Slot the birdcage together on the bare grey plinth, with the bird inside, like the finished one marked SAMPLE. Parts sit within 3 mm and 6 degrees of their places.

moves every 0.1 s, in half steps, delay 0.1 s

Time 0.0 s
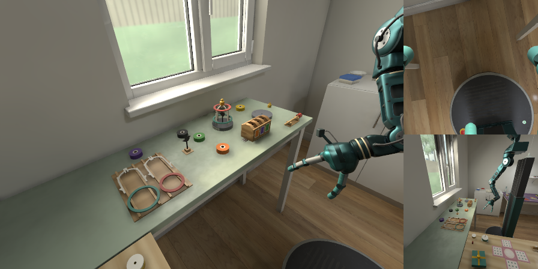C532 R589621365471589534595531499147t500416653i573542653m427542653e627520382

hold
R508486501500504500500t500506500i495497500m505497500
R520464502498512502500t500512500i490494500m510494500
R541442504496522498500t500511500i490494500m510494500
R565426504493530493500t500503501i495497502m505497502
R575422503493532489500t500513502i481489503m519489503
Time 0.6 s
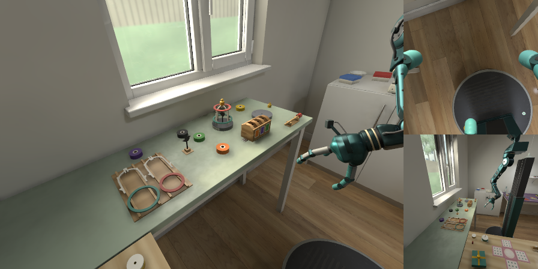C532 R595611366476590535595530487128t500427653i563536653m437536653e639516384

R572430501493530489500t500499499i499500499m501500499
R558444499493524491500t500499499
R542460498495518492500t500499500i501500499m500500499
R524478500497512494500t500500499i504502499m496502499
R508492499
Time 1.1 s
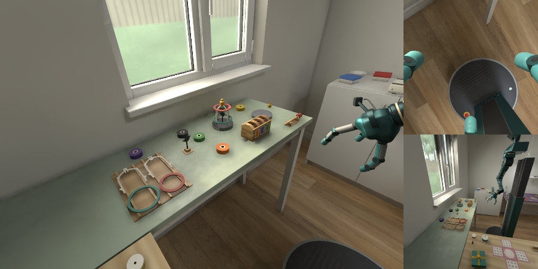C532 R612596366492594534591521464119t500429654i558534653m442533653e670505375

hold
R500500500t500499500
hold
B503500502
B511500509
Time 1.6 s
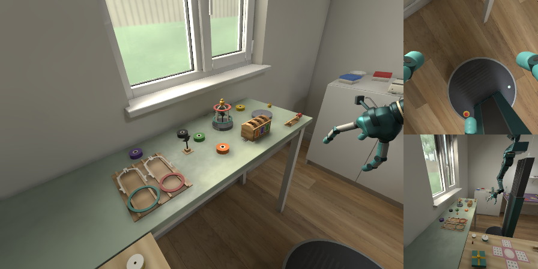C532 R612595366493594534591520463124t500429653i561535653m439535653e672504374

B521500517
B531501526
B541501534
B549502540
B556502545
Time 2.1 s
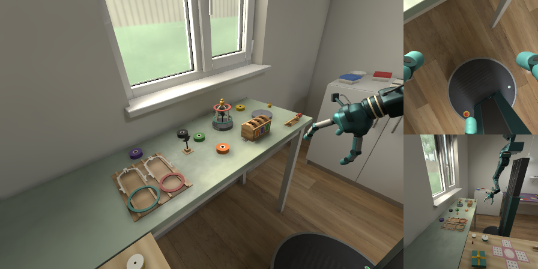C532 R597595375490594533594521471125t500429653i561535653m439535653e658504386

B561503548
B564503551
B566503553
B566503553
B564503552
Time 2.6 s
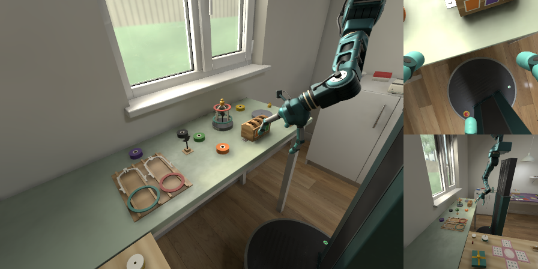C532 R561595391484594530597520490125t500429653i561535653m439535653e620504413

B561503549
B556503545
B549502539
B541502531
B533501525
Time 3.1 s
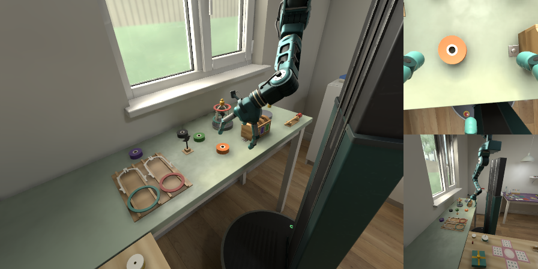C532 R526595399479594527598520507125t500429653i561535653m439535653e579504432

B523501517
B512501509
hold
hold
hold
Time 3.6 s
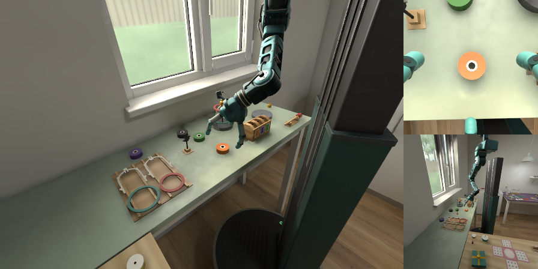C532 R517595400478594526597520511125t500429653i561535653m439535653e565504436

hold
hold
hold
hold
hold
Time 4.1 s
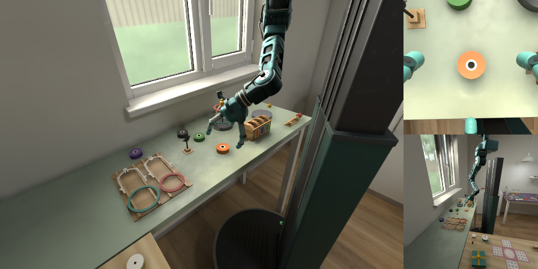C532 R517595400477594526597520512125t500429653i561535653m439535653e565504436

hold
R503502506502516500500 B500500500
R505504512504534498500
R516502517504552498500
R528500520504566500500
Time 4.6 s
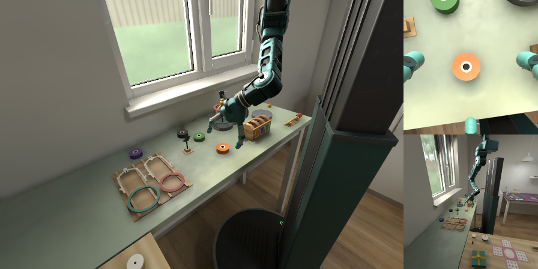C532 R519596402483594531598519495125t500429653i561535653m439535653e562507435

R542496522503576506500
R553494525501582510500e496522480
R559492531499584516500e501510490
R560490537500582520500e512500495
R566490538502582522500e549496487
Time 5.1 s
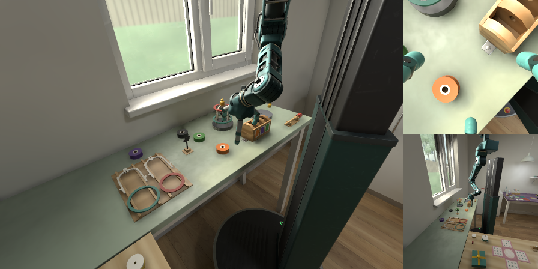C532 R532594409500593536566527430125t500429653i561535653m439535653e560512431

R559490531504566520500e572494477
R535494513505534510500
hold
hold
hold
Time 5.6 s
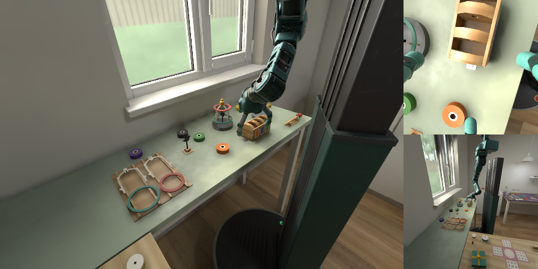C532 R542592414503593538532535412125t500429653i561535653m439535653e573511426

hold
R500500502
R491502493498496502500
R472508480496490504500
R464510475499488506500e466518499
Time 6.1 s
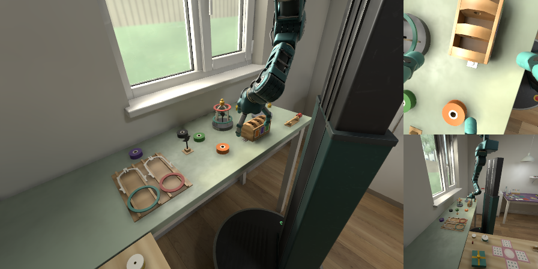C532 R540593413502593537534534412125t500429653i561535653m439535653e573511426

R468506481500490504500e485516489
R476504484500492504500e485512493
R481504486500494504500e480510498
R482508484498494504500e526510474
R480506484498494504500e588510436
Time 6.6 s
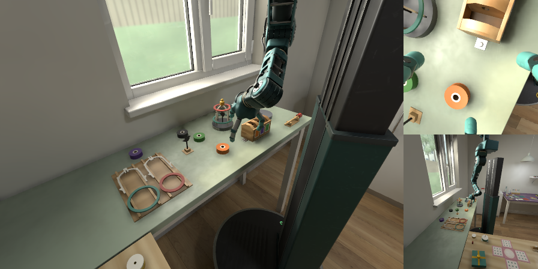C532 R532595408495593536540535415125t500429653i561535653m439535653e566515425

R479502488502494504500e577510437
R477500490502492504500e522510472
R475504488500492504500e488510497
R475506488500494504500e480510502
R475504490500494504500
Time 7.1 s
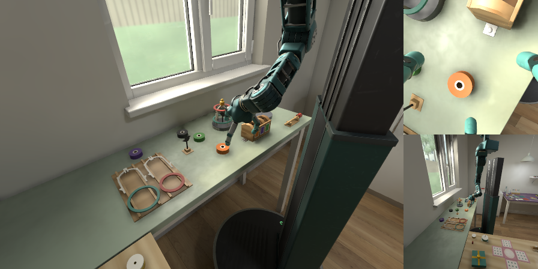C532 R526596404490592537544537418125t500429653i561535653m439535653e576518415

R479504488500494504500
R483504486500494504500
R476504482501492506500
R455506472505492508500
R432506462509492509500
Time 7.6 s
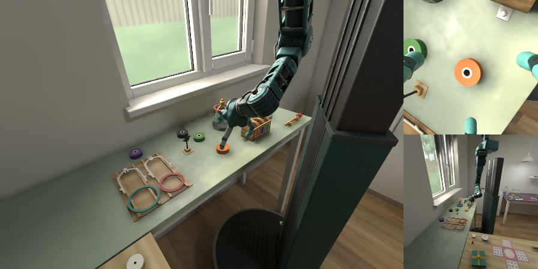C532 R519597400483591537548540422125t500429653i561535653m439535653e573521413

R413500454513504509500
R405490454515518507500
R411478476508534501500
R424470505497546494500
R441462532485552493500
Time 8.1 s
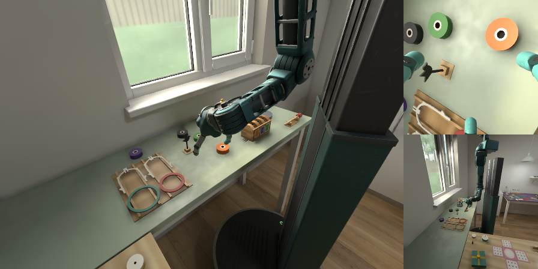C532 R496594392487587547533549419125t500429653i561535653m439535653e564534388

R463454560476554496500
R487446581470554503500
R513444595471550511500
R533444601475546516500
R550448602484542518500
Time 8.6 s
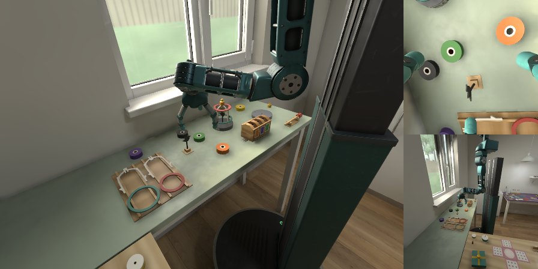C532 R492581411504597525488525404125t500429653i561535653m439535653e553538371

R561456599492540519500
R569462594498536518500
R573468592501532516500
R577476591505530512500
R579482589507528505500
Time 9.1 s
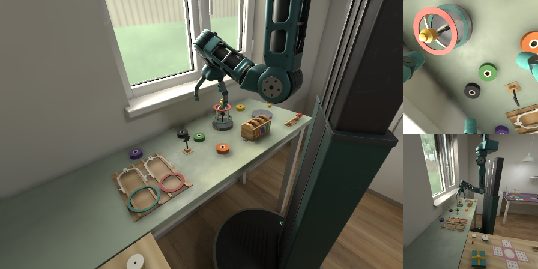C532 R509570438495598519453514413125t500429653i561535653m439535653e547538366

R581490589504524504500
R584502587502518502500
R588514580500514500500
R591526572498512498500
R592542562492506497500
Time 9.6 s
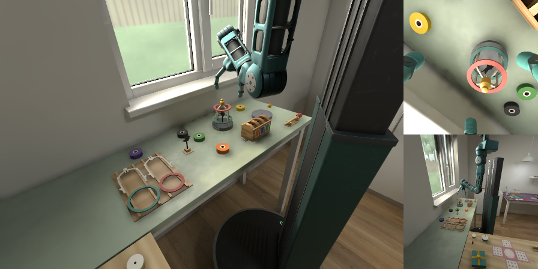C532 R533570462496598520437513424125t500429653i561535653m439535653e541539375

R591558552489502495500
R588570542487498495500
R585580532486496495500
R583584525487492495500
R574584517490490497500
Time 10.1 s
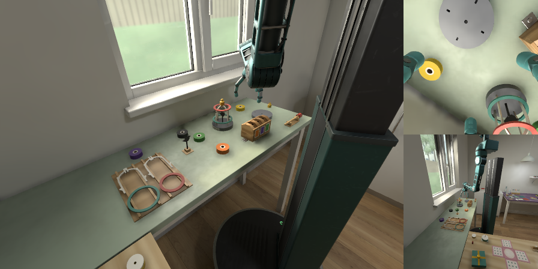C532 R559588474500600508438506422125t500429653i561535653m439535653e543537389

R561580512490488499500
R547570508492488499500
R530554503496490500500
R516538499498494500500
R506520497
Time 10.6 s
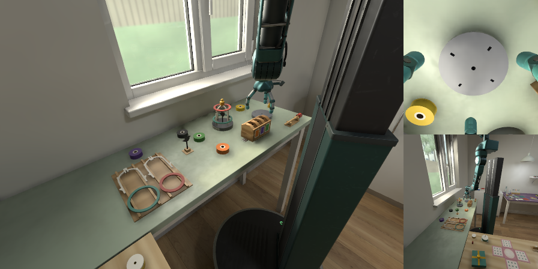C532 R573606477500600500445500416125t500429653i561535653m439535653e548534399

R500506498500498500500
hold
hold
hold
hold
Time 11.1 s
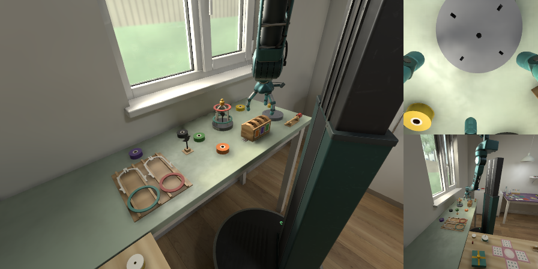C532 R573607477500600500446500416125t500429653i561535653m439535653e549533400

hold
hold
R526500496500518500500
R553500491500536500500
R573498487500546500500
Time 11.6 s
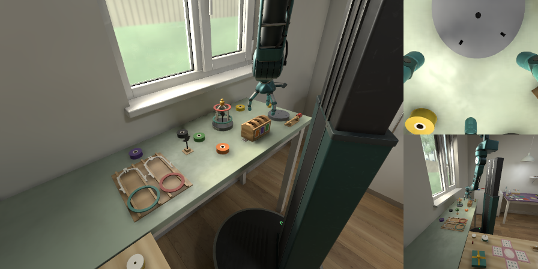C532 R577607476500600500439500421125t500429653i561535653m439535653e549533400

R581498486500552498500
R571498487500546498500
R551500491500534498500
R528500495500518498500
hold
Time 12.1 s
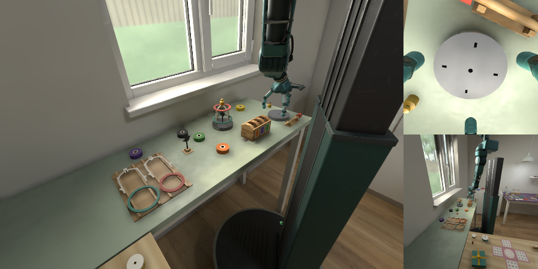C532 R595607473500600500413500450125t500429653i561535653m439535653e555530405

hold
R498500498
R500502498
R502514496
R502526496
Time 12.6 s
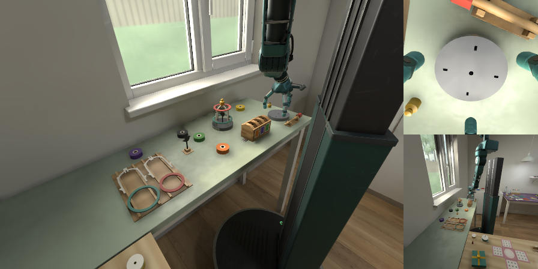C532 R595608473501600500413500451125t500429653i561535653m439535653e556530406

R502530496
R502528498
R502524500
R500520500
R500512500
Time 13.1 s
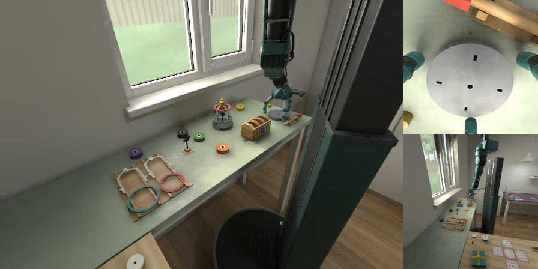C532 R596615472500600500413500451125t500429653i561535653m439535653e557529408

hold
hold
hold
Rt500507500i496498500m504498500
hold
hold
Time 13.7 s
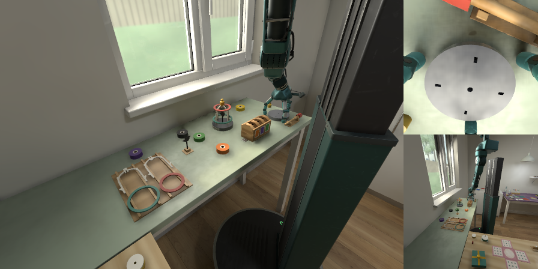C532 R596616472501600500413500451120t500432653i560534653m440534653e558528409

Ri496498500m504498500
Ri496498500m504498500
Rt500501500
Rt500502500i496498500m504498500
Rt500503500i496498500m504498500
Rt500503500i496498500m504498500
Rt500501500i501500500m499500500
Rt500511500i484491499m516491499
Rt500525498i468481495m532481495
Rt500535495i456474488m545474488
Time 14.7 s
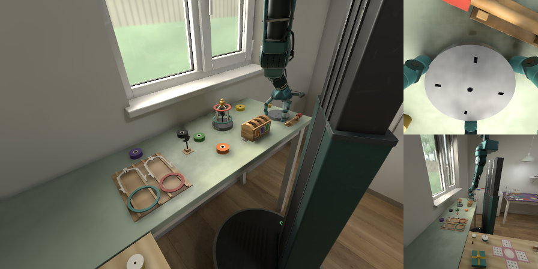C532 R596616472501600500413500451104t500439653i552530652m448530652e558528409

hold
R500490500
R500472500m543475488
R500458502
R500456500
R500466498
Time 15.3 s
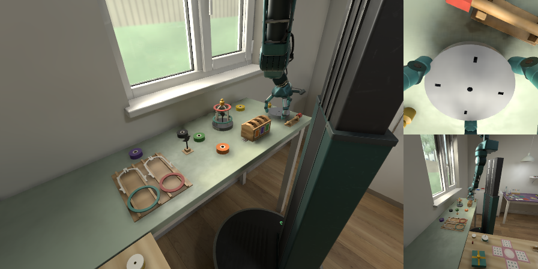C532 R596612472501600500413500451102t500440652i551529653m449530652e556530406

hold
R500496500
hold
hold
hold
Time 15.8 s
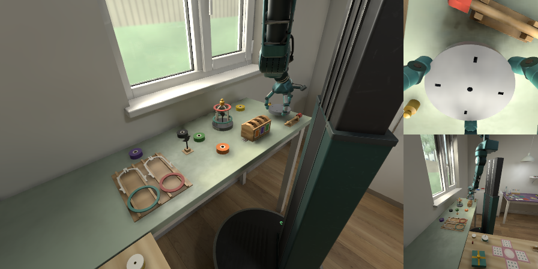C532 R595608472501600500413500451102t500440652i551529653m449530652e556531405

R488482499500498500500
R474464498500496500500
R459454496500492500500
R445450491500490502500
R430446486500488502500
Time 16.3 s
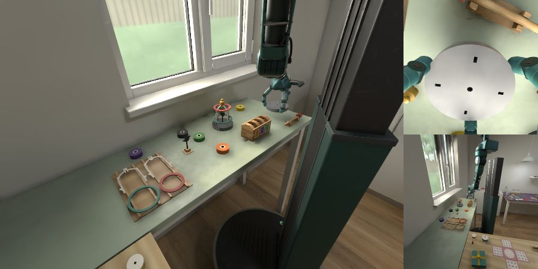C532 R590602472501600500415500448102t500440652i551529653m449530652e553533401

R420442483500486500500
R416444480500484500500
R414446478500482502500
R413450474498482502500
R415450472498482500500
